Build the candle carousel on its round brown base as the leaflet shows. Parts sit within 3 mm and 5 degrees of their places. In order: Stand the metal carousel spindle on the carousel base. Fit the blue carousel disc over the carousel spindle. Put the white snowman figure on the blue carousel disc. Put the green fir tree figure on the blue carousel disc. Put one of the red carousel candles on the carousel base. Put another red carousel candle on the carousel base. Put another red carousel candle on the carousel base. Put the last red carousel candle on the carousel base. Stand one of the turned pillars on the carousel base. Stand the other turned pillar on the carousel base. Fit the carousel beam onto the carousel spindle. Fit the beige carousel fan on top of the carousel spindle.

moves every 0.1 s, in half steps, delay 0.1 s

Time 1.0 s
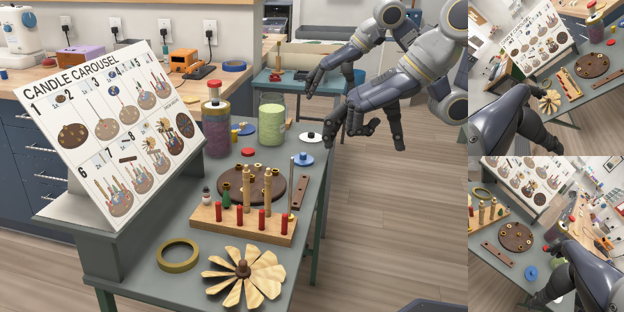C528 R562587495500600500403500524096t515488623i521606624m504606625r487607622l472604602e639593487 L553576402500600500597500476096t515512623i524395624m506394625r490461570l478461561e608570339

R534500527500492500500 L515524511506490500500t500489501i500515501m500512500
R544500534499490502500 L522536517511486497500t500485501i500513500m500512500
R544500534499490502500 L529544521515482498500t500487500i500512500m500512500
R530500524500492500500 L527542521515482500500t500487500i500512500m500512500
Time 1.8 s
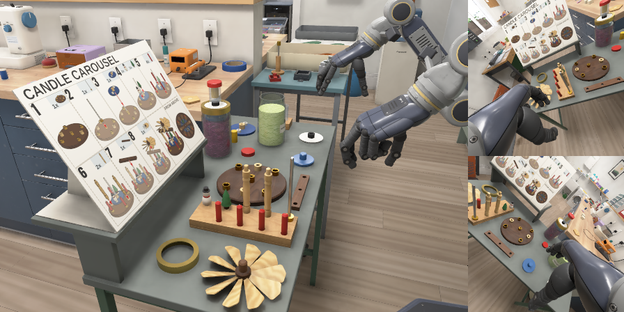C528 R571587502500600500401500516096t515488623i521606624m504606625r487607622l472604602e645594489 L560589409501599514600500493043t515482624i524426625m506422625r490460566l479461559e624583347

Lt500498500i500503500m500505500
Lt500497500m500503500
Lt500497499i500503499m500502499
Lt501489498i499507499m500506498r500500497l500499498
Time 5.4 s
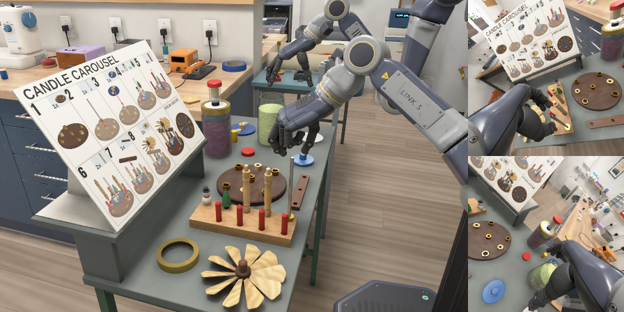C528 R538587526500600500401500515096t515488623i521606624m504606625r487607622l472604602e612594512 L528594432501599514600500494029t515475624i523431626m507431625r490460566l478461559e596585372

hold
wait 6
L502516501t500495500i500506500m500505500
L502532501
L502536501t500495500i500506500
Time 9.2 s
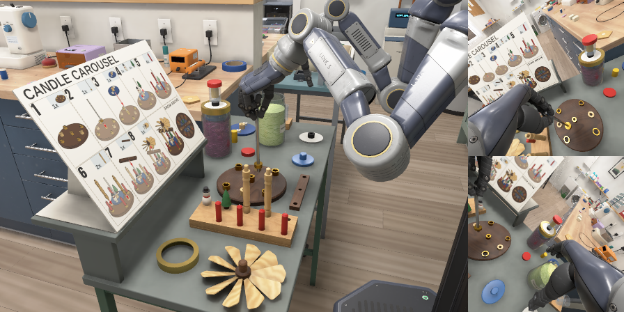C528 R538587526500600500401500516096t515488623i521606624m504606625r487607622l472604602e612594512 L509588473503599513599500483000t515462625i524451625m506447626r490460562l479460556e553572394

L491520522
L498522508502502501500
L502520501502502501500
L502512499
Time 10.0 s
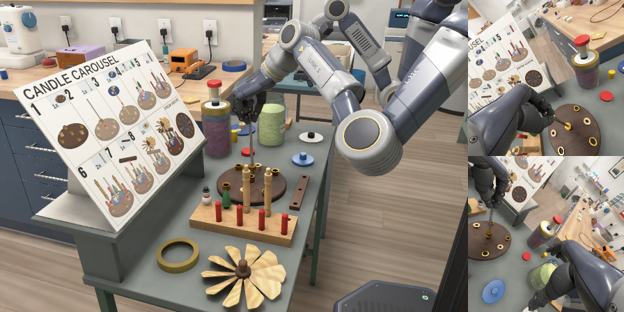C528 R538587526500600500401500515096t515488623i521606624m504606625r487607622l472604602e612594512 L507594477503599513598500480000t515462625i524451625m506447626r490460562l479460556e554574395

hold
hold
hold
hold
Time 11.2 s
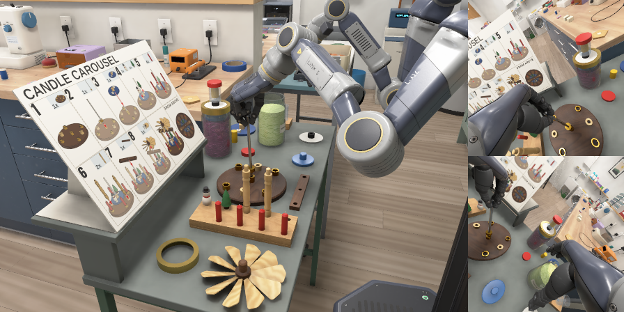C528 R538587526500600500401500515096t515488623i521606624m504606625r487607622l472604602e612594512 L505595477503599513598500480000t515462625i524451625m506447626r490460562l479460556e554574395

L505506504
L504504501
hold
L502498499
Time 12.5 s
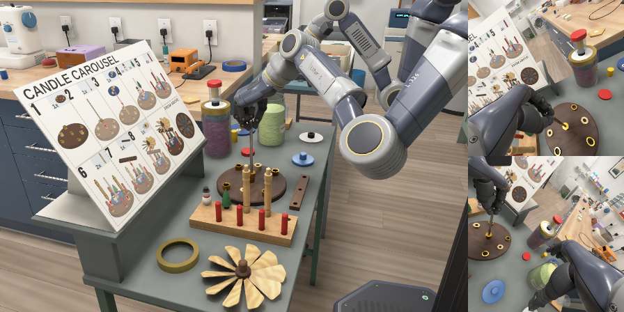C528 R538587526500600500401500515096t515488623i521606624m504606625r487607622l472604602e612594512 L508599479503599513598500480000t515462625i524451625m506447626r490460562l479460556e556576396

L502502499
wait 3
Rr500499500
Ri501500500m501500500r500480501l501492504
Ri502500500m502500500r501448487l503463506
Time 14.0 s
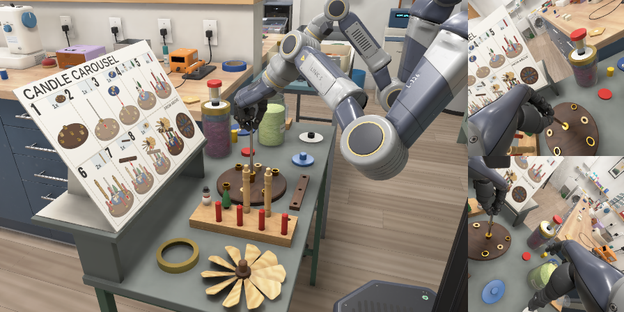C528 R538587527500600500401500516096t515490624i524601625m506604625r490540568l479539561e611594512 L508599479503599514598500480000t515462625i524451625m506447626r490459562l479460556e556576396

R452502575490516505500t500513500i500489500m500488500 L502498501t500508500i500487501m500490499r500501503
R445502584488518507500t500512500i500489500m500488500 L502494501i501487501m500491500r500501503e492492498
R442502587488518507500t500513500i500489500m500488500 L502470501i500489499m500493500r500500502l500500502e481482501
R442502587488518507500t500513500i500489500m500488500 L501446496i499495499m500498500
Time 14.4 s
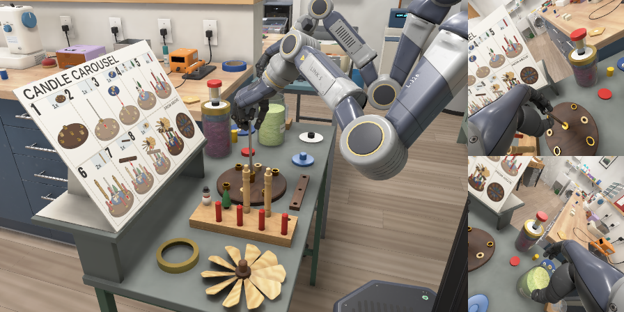C528 R526588543496599491404498528064t515506624i524584626m506587625r490540566l479539560e601590516 L508599479503599513598500480016t515469624i524438626m506437625r490460565l478461558e555574396

R444502588489518509500t500511500i500495500m501489500 L499442477t500501500i499499499
R444504588489520509500t500503500i500495500m501495500 L494454452i500501500m500501500
R445514586487522509500t500502500m500496500 L490484424
R447530580485524508500t500501500 L485512404i500501500e546518437
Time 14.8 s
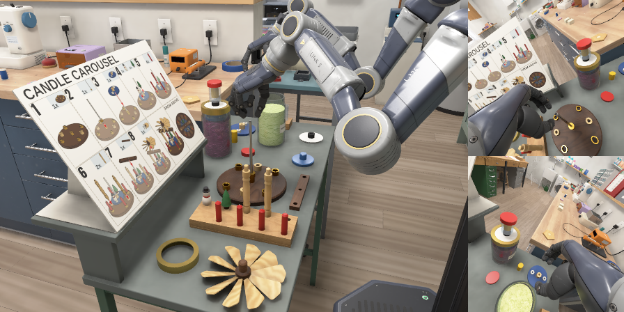C528 R514589560490598483408497540044t515517624i524576626m507576625r490540566l479539560e592586521 L507588474503599514598500480019t515470624i524435625m506436625r490460566l478461559e553572393

R460558563484524510500t500512498i499494498m500493498r500501498l500501498 L485526397e559520434
R472582544486524511500t500502500i500499500m500498500r500501500l500501500 L485526397e565522444
R488598526487524509500i500501500m500501500 L486528400e564520453
R498604512487522509500r500500501 L484528401e560516460
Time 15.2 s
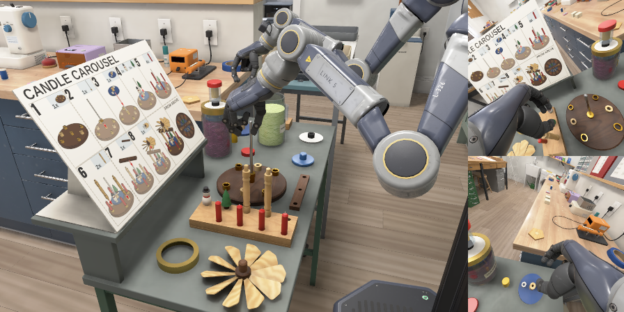C528 R504603575479594473418498557034t515523624i523572625m506572625r490541565l478540559e590584524 L502593449502599514598500480019t515470624i524436625m506436625r490460566l478461559e570578377

R504608501489520509500l501499500 L486524414e550510471
R504606499489518507500 L491518434e535506481
R504590499492514506500 L496510465
R502568499495510503500
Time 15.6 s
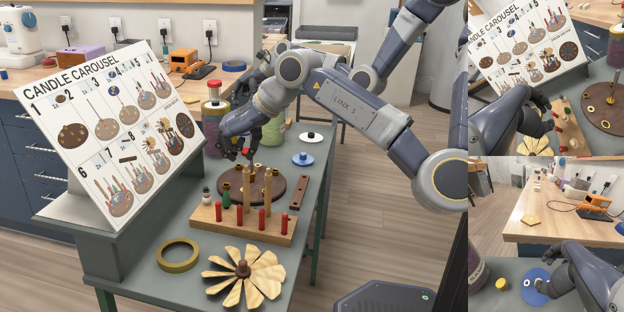C528 R504626575470590468427500568040t515520624i524574625m506575625r490540566l479539559e596588521 L500598432503599514598500480019t515470624i524436625m506436625r490460566l478461559e578580372

R502536499 L502498501
R502510499
hold
R502498499
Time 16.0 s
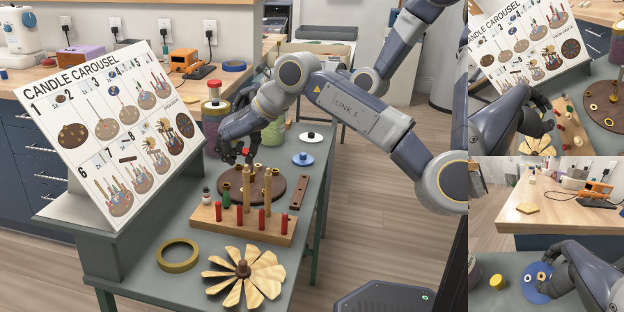C528 R503633575468589468429500570040t515520624i524574625m506575625r490540566l479539559e596588521 L499599432503599513598500480019t515470624i524436625m506436625r490460566l478461559e578580372

hold
hold
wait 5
R502514501499500502500t500505500i500495500m500495500
R502530501
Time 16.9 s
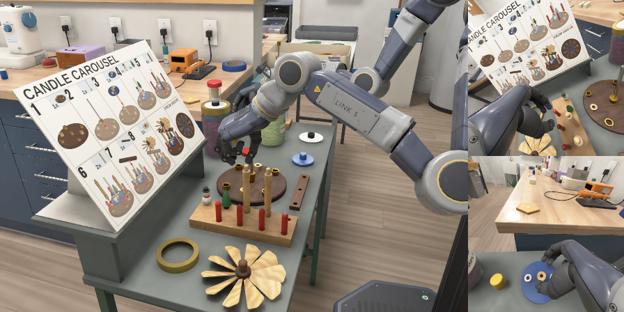C528 R503633575468589468429500570040t515520624i524574625m506574625r490540566l479539559e597588521 L499598432503599513598500480019t515470624i524436625m506436625r490460566l478461559e578580372

R502534501t500505500i500495500
R502528501t500504500i500495500m500495500
R502516501t500504500i500495500
Rt500504500i500495500m500495500
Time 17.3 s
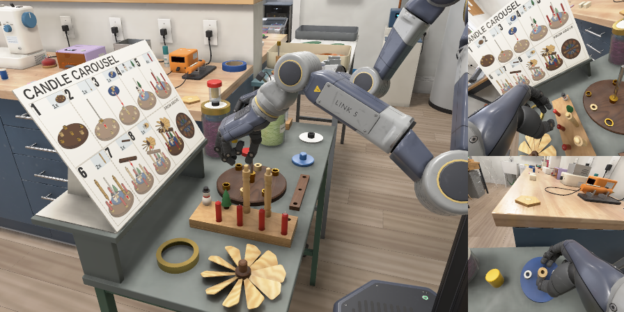C528 R503640575468589468429500570027t515526624i524567625m506568625r490540566l479539559e597588522 L499599432503599513598500480019t515470624i524436625m506436625r490460566l478461559e578580372

Rt500504500i500495500m500495500
Rt500499500i500495500
Rt500499500i500495500m500495500
Ri500495500m500495500
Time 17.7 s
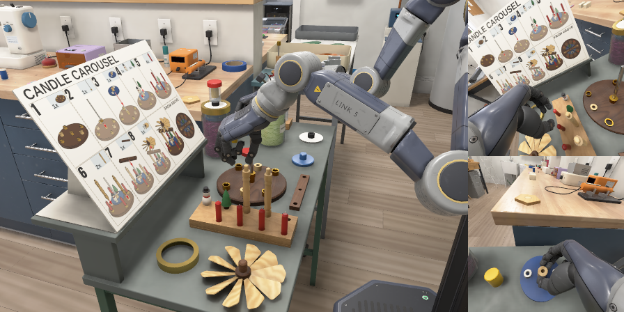C528 R503640575468589468429500570020t515527625i524561626m506563625r490540566l479539559e597588522 L499598432503599513598500480019t515470624i524436625m506436625r490460566l478461559e578580372

Ri500500499
Ri500501500m500495501
Rm500495500
R502496499t500503500m500499500
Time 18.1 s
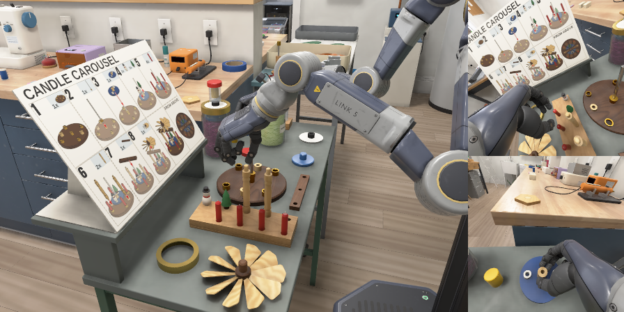C528 R503640575468589468429499570018t515526625i524560625m506558626r490540566l479539559e597588522 L499599432503599513598500480019t515470624i524436625m506436625r490460566l478461559e578580372

R501478498500498500500t500509498i499497499m500499498r500500499
R500452500500492500500t501514497i499495498m500497498r500500497l500500498
R500426500500482500500t500508498i499496499
R500408500500472500500t500505499i500497499r500500497l501500497
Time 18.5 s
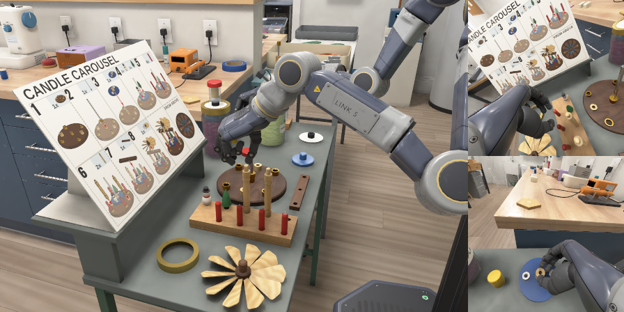C528 R503633575469589467426500567006t516535623i523557624m506555624r490540564l479539558e596587523 L499599432503599513598500480019t515470624i524436625m506436625r490460566l478461559e578580372

R501398498500466500500t499497502i501500501m500499501r500500502l500500502
R499394498502464501500t499499502i501498501m500498501
R498394493502464501500t500500501m500497501
R500396487500466500500t500504500i500496500
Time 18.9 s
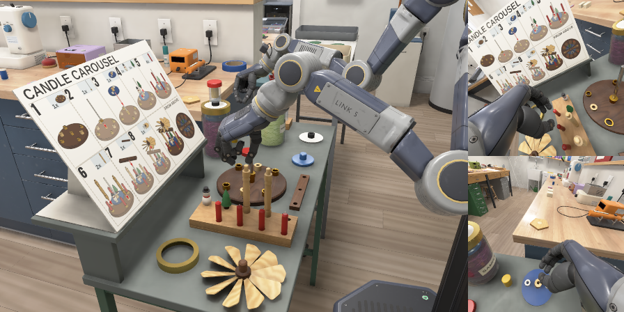C528 R503611574478590461412499547004t515535624i524555625m506553625r490540565l479539559e589582530 L499598432503599513598500480019t515470624i524436625m506436625r490460566l478461559e578580372

R502412480500470500500t500505500i500495500
R501452484499482502500
Rt500504500
R502500499t500502499i499498499m500498499
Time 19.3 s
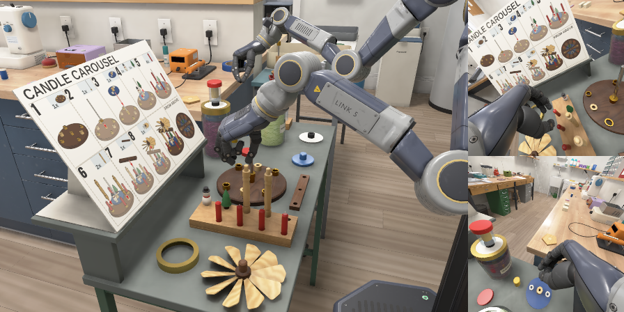C528 R503597571485590458405498530000t515539624i524551626m506551625r490540566l479539560e585578533 L499599432503599513598500480019t515470624i524436625m506436625r490460566l478461559e578580372

Rt501508497i499496498m499496498r500500499l500501499
Rt501513495i498494497m499493497r500500497l501500497
Rt501506498i499497499m500497499l501501497
Rt500503500i499499500m500499500r500500497
Rr500500497l500500498
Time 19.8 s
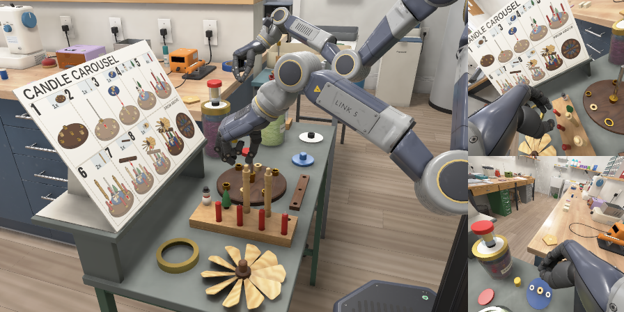C528 R503597571485589458405498531000t515542624i524549625m506549625r490540563l479539557e585578533 L499598432503599513598500480019t515470624i524436625m506436625r490460566l478461559e578580372

R502498501t500503499l500500498
R502502501
R501528502500510500500t500498499i501503500m500504500r500501500l500501500
R503562505500522500500t500487501i501509501m501515501r500500502l500500502
R502588507498526499500t500480500i501519501m500522500r500498503l500500503
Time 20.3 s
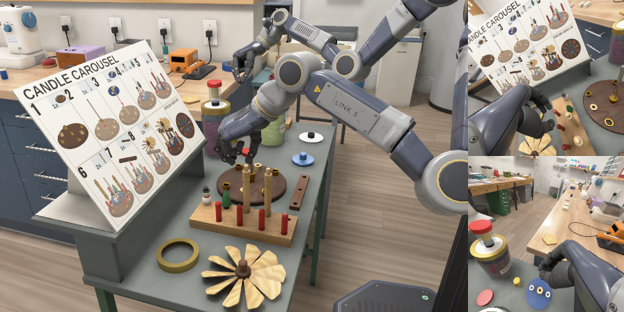C528 R503600572483589458406498533000t515541624i523550625m506550625r491540561l479540555e586579532 L499598432503599513598500480019t515470624i524436625m506436625r490460566l478461559e578580372

R502602509498526499500t500481500i500517500m500520500r500498503
R502600509500530500500i499515500r500500502l500500502
R502592509500534500500t500495500i499508499
R501572504500528500500r500501501l500500501
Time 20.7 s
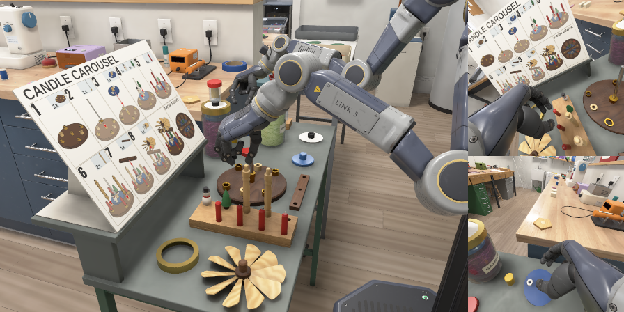C528 R503621574476589462415499552036t515521624i524570626m506573625r491539564l479540558e592585527 L499598432503599513598500480019t515470624i524436625m506436625r490460566l478461559e578580372

R502552501500520500500r499501502
R502528499l500499501
R502508499
hold
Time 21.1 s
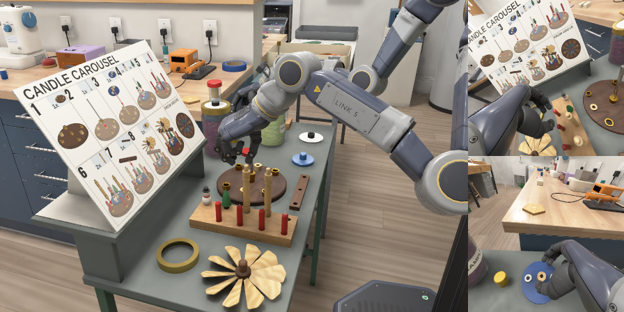C528 R502633574471589465424500565040t515519624i523574625m506574625r490540566l478539559e596587523 L499598432503599513598500480019t515470624i524436625m506436625r490460566l478461559e578580372

hold
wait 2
R502514501t500505500i500496500m500495500
R502530501
R502534501t500505500i500496500m500495500
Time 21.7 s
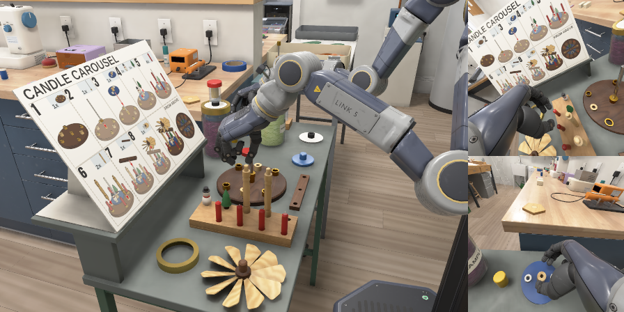C528 R502635574471589465423500564036t515521624i523572625m506572625r490540566l478539560e596587524 L499598432503599513598500480019t515470624i524436625m506436625r490460566l478461559e578580372

R502528501500502500500t500504500i500496500m500495500
R502514499t500504500i500496500m500495500
R502504499t500504500i500496500m500495500
Rt500504500i500496500m500495500
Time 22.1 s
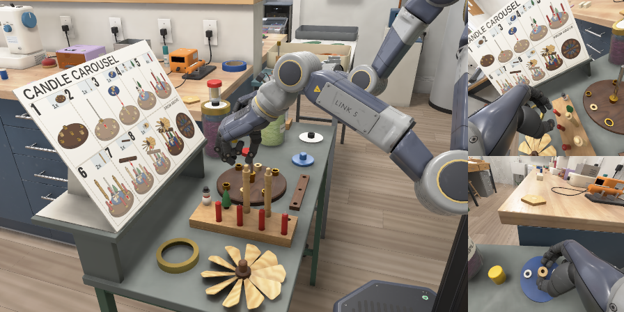C528 R502640574470589466424500565025t515526624i523567625m506566625r490540566l478539560e596587524 L499599432503599513598500480019t515470624i524436625m506436625r490460566l478461559e578580372

Rt500504500i500496500m500495500
Rt500499500i500496500m500495500
Ri500496500m500495500
Ri500496500m500495500
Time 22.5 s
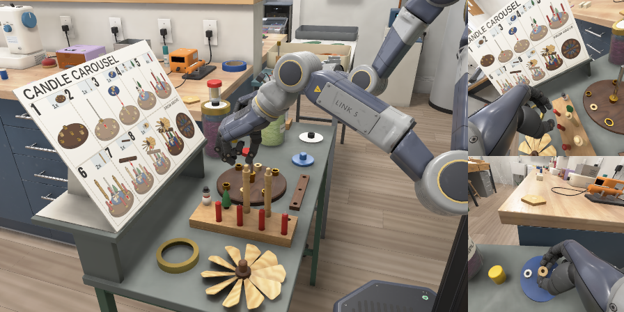C528 R502640574470589466424500565019t515528625i523562625m506560625r490540566l478539560e596587524 L499598432503599513598500480019t515470624i524436625m506436625r490460566l478461559e578580372

Ri500496500m500499500
Ri500495500m500501500
R502496499i500495500
R502478499500496500500t500507499i500498499m500497499r500500499
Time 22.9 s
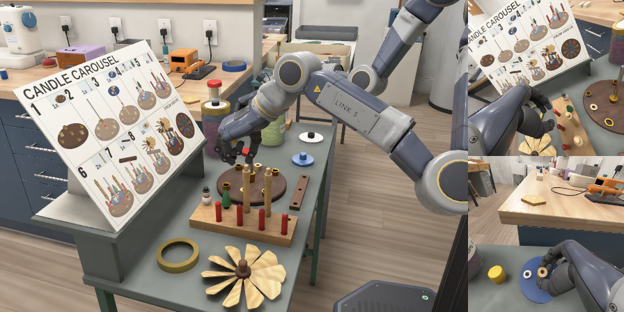C528 R502640574470589466424500565018t515526625i524559626m506558625r490540566l478539560e596587524 L499599432503599513598500480019t515470624i524436625m506436625r490460566l478461559e578580372

R500454500500492500500t501513497i499497498m500494498r500500497l501501498
R498426501500482500500t502516496i499496497m500493497
R498406499502472501500t502513497r500500497l501501497
R497398497501468502500t501511497i499494498m499494498r500500497
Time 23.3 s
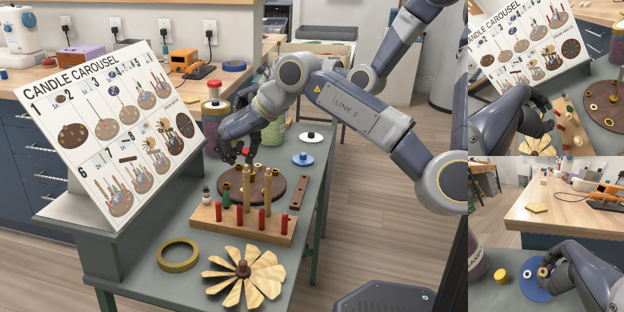C528 R502629574474589463418500557014t515529624i524559625m507557625r490540564l479540558e593585526 L499598432503599513598500480019t515470624i524436625m506436625r490460566l478461559e578580372

R495398494500468500500t501512497i499493498m499493497l501500498
R493396488500466500500t501514496i498492498r500500497l500500498
R494398479502466501500m500492497l500500498
R495406463502468501500r500501497l500500498
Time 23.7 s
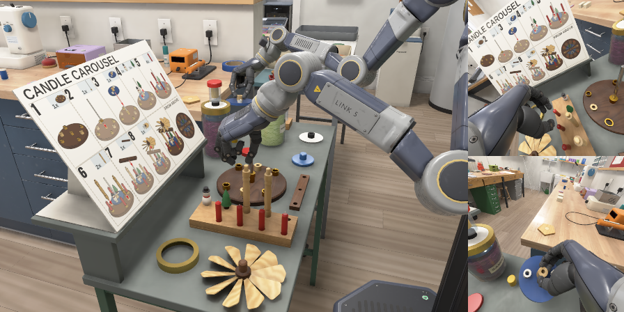C528 R501606572484590459406499535014t515529624i524558625m506557625r490540561l479540555e586579533 L499599432503599513598500480019t515470624i524436625m506436625r490460566l478461559e578580372

R498416445500468500500t502514496r500501497l500501498
R505436426500466500500l500501498
R512456412500466500500
R517474403500466500500r500501498l500501498e497506470
